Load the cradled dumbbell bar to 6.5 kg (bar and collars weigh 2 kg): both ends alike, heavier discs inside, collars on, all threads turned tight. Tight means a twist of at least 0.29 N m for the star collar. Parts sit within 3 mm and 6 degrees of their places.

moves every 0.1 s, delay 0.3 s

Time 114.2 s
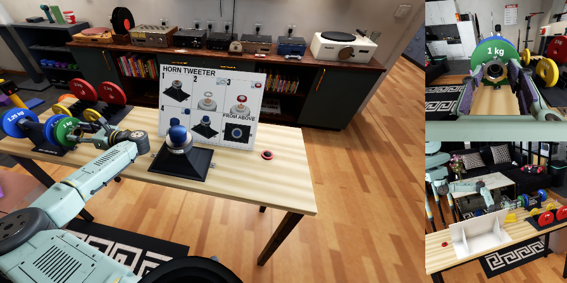C544 R376611378402500522522506597050e411590280

R501500500454500510500
R503500500468500507500
R504500500483500504500
hold
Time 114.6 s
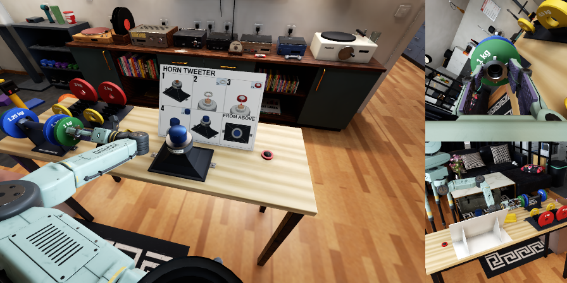C544 R375611378403500522511587548050e412574285

hold
R500499500500500500500
hold
hold
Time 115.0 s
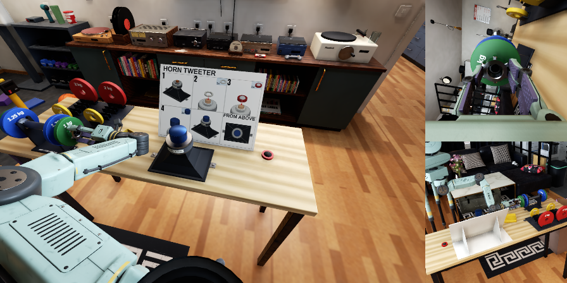C544 R376611378403500522505598521050e414568287

hold
R500499500
hold
hold
hold
R500500500500500500516
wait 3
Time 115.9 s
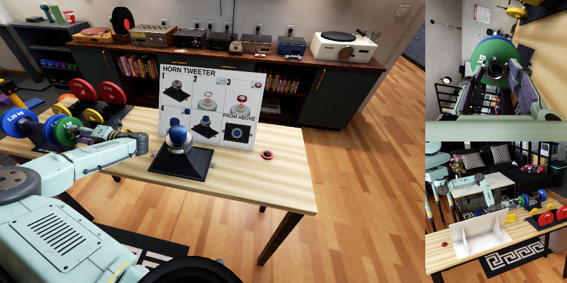C544 R375611377403500522505598521050e414568287

hold
R502500505511500497500
R505499513531500493500
R507496522545500490500
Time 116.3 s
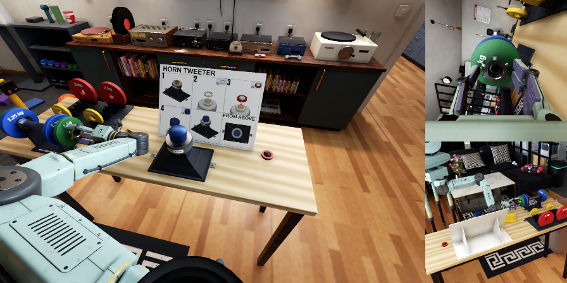C544 R375611378403500522505598521066e414568287

R507492527549500489500
R506491527548500490500
R505493526549500490500
R504496521549501490500
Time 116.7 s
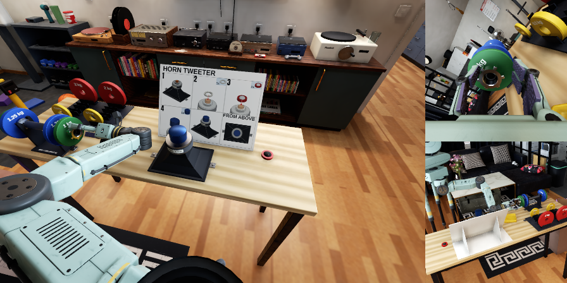C544 R377610384402500522515577563066e414576288

R503498514550501489500
R502501506550501489500e504526498
R501502502549501490500
R499503497549501490500
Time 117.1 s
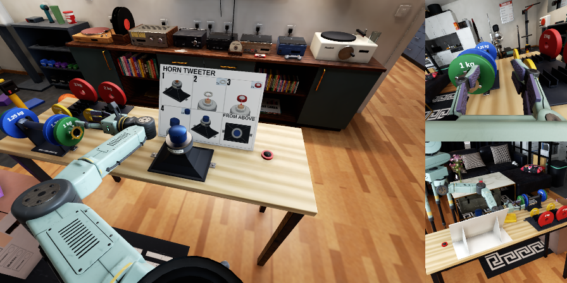C544 R379607394402500522522514597066e418589294

R497503489549500489500
R495504481545500490500
R493508476541500491500
R492507473527500494500e495520473
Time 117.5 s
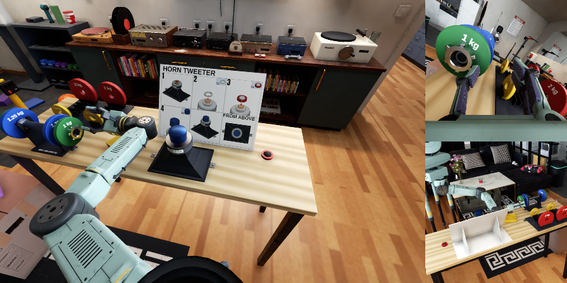C544 R379608394403500523519445581066e419601292

R492501470512500498500e491510471
R492491469e488500472
R492484472e489497475
R494477482e491491485
